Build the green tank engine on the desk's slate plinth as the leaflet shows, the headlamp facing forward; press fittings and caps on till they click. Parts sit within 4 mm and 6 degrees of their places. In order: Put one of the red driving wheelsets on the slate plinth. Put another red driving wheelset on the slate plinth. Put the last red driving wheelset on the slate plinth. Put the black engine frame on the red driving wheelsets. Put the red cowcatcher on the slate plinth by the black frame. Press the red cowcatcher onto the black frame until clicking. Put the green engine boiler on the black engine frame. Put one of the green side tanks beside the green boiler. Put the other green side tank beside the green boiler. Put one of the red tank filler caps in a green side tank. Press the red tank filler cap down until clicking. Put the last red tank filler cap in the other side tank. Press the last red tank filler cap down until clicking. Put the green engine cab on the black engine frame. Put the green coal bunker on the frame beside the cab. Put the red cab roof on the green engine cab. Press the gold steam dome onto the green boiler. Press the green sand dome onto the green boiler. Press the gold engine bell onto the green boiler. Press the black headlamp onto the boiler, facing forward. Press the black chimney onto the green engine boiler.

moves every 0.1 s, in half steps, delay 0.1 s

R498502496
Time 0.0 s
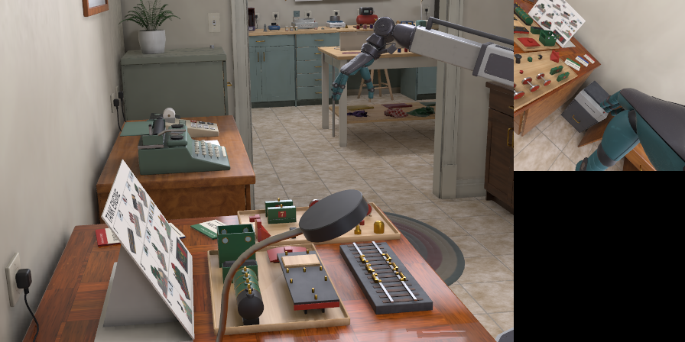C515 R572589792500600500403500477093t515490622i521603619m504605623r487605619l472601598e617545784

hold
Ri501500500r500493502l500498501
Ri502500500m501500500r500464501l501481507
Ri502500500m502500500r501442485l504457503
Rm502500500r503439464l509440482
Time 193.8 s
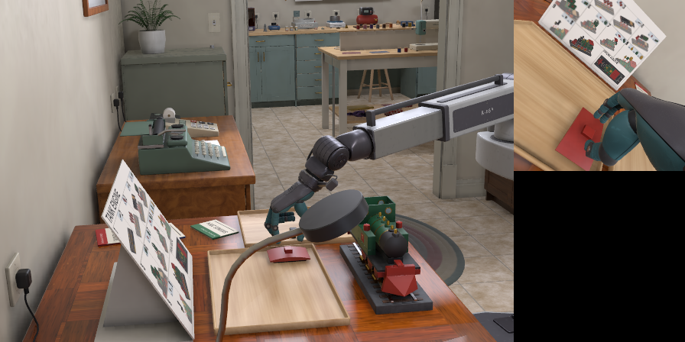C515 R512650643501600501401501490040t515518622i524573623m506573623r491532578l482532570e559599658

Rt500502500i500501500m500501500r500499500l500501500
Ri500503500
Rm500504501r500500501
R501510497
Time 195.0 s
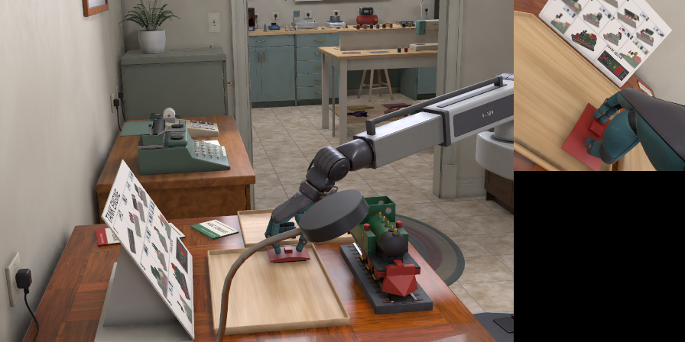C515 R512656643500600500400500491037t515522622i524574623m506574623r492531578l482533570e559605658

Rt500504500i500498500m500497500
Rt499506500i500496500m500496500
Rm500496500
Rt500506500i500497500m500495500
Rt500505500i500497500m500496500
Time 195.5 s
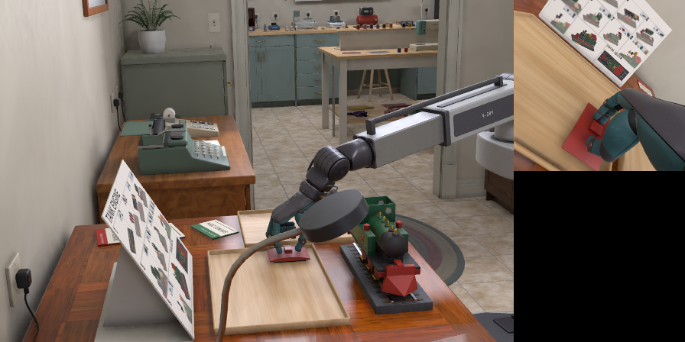C515 R512656643500600500400500491030t515525622i524570623m506570623r492531578l482533570e559605658

Rt500505499i500497500m500496500
Rt500506499i500497500m500495500
R496508497500500500500i500497500
Rt500505500i500497500m500495500
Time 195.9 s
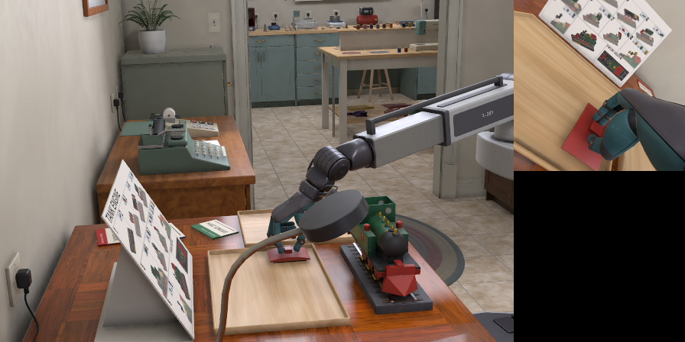C515 R512656643500600500400500491022t515529622i524567623m506566623r492531578l482533570e559605658

R499508498t500504500i500496500m500495500
Rt500504500m500495500
Rt500505500i500496500m500499500
Rt500501500i500496500
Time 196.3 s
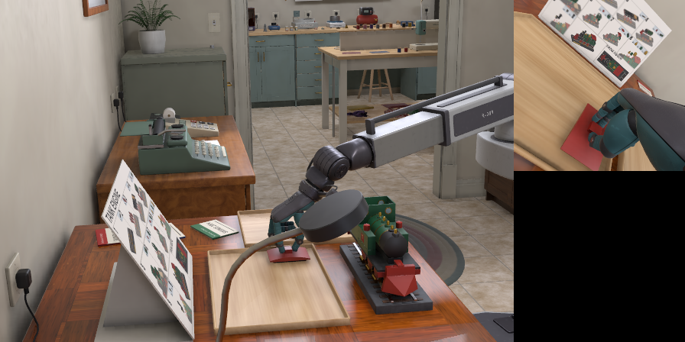C515 R512656643500600500400500491016t515531622i524563623m506562623r492531578l482533570e559605658

Ri500499500
Rt501506498i499498500m500495498r500500499
Rt501512496i499496499m500492497r500499496l501499497
Rt502516494i499493498m500490496
Rr500499496l502499496
R501500497m499491497r500499496l502500496
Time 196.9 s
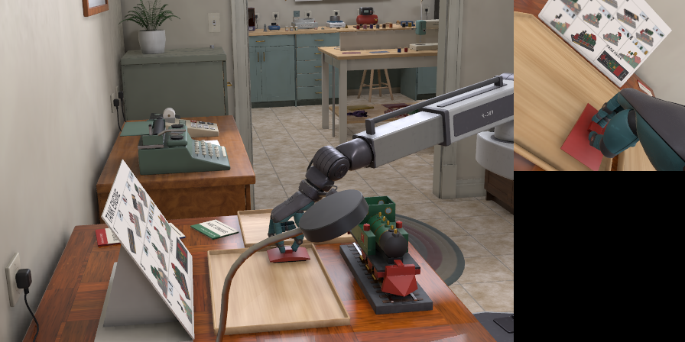C515 R512656643500600500400500491014t515533622i523562623m507562623r492530576l482532568e559605658

R501488497r500499496l502500496
R499474498r500499496l501499496
R499470498r500499496l500499496
R499480498
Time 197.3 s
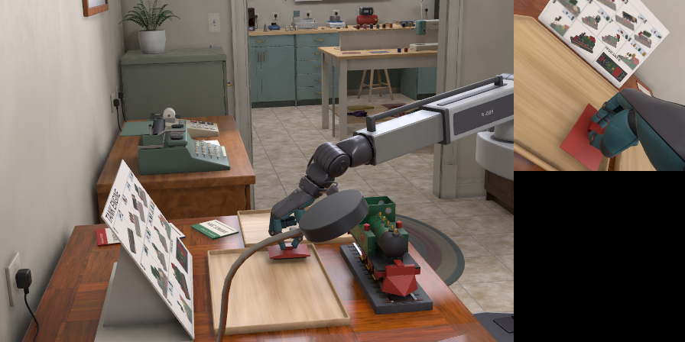C515 R512653643500600500400500491013t516533622i524562622m506561623r492529572l484531563e559602658

R499492498t501515495r500499496l500500497
Rr500499496l501500497
hold
Rr500500497
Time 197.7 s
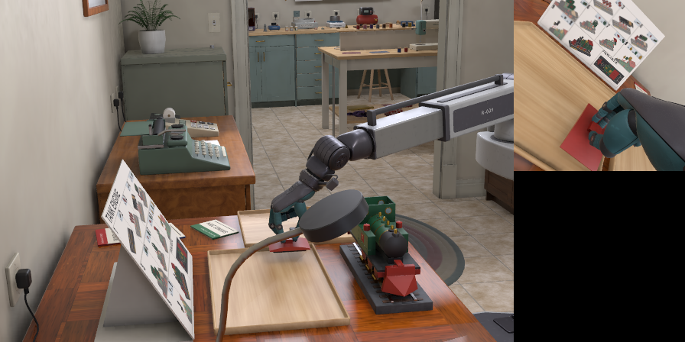C515 R512649643500600500400500491013t516533622i524562622m506561623r492528568l483531558e559599658

R503494496
R509474496
R522450491
R536430487t500514495r500501498
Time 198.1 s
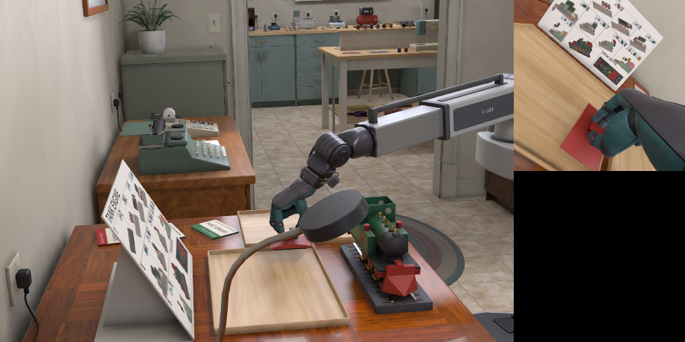C515 R513648643500600500400500491013t516533622i524562622m506561623r492528566l484531557e560596658

R544416485500498500500
R548412485
R550410484
R550412484
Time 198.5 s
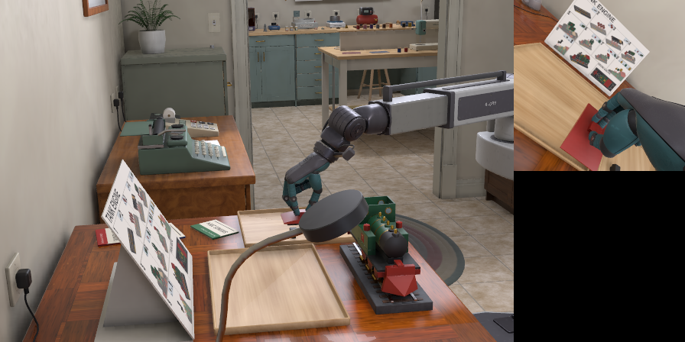C515 R522629640500600500401500490013t515533622i524562622m506561623r493529565l484531557e569581656

R558426482502498499500
R568452479502496499500
R581476475
R591492472499498498500
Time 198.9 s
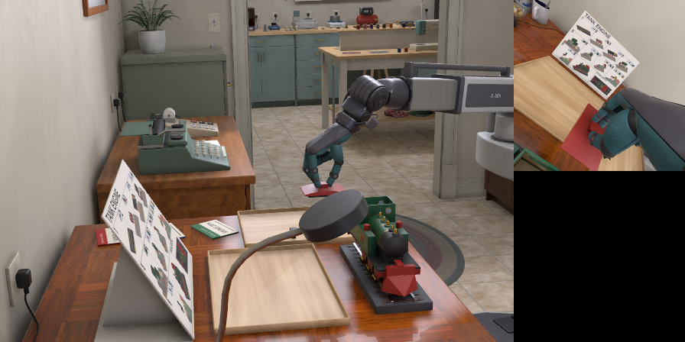C515 R535612637499600500401499488013t515533622i524562622m506561623r493529565l484531557e581568654

R594502473499496498500
R588508474
R568514479
R544522485
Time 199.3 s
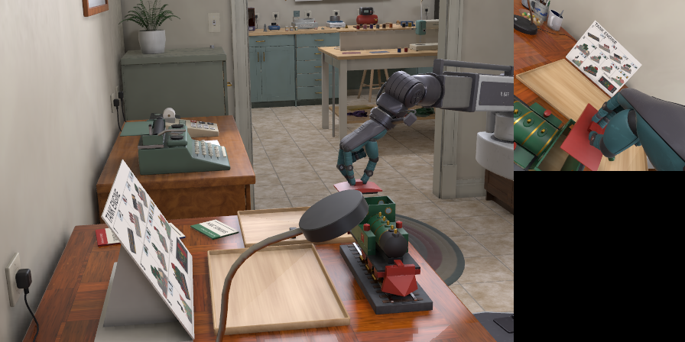C515 R552611632499600500401499486013t515533622i524562622m506561623r493529565l484531557e599567652

R521522489502498499500
hold
hold
R499502498
